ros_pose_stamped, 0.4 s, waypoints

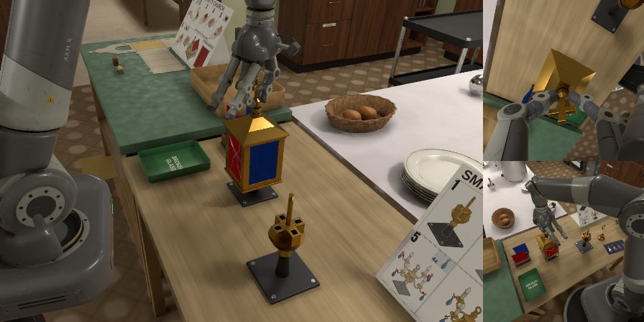R 521 256 1048, 0 0 -100, -83 -56 0, 18, tips 0 -23 176, 30 124 157, 0 18 178, -30 119 162. Camera 248 -574 1456, 23 79 -56, 96 -26 2
pose: {position: {x: 0.5213, y: 0.2557, z: 1.0484}, orientation: {x: 0.882, y: -0.471, z: 0.000, w: 0.001}}
gripper: {position: 0.0185}
thumb: {thumb_x: 0.0000, thumb_y: -0.0235, thumb_z: 0.1759}
index: {index_x: 0.0303, index_y: 0.1243, index_z: 0.1573}
middle: {middle_x: 0.0000, middle_y: 0.0183, middle_z: 0.1782}
ring: {ring_x: -0.0303, ring_y: 0.1190, ring_z: 0.1620}

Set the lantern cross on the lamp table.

pose: {position: {x: 0.5216, y: 0.2560, z: 1.0479}, orientation: {x: 0.938, y: -0.346, z: 0.000, w: 0.002}}
gripper: {position: 0.0005}
thumb: {thumb_x: 0.0000, thumb_y: 0.0092, thumb_z: 0.1605}
index: {index_x: 0.0303, index_y: 0.1111, index_z: 0.1676}
middle: {middle_x: 0.0000, middle_y: -0.0248, middle_z: 0.1518}
ring: {ring_x: -0.0303, ring_y: 0.1110, ring_z: 0.1681}
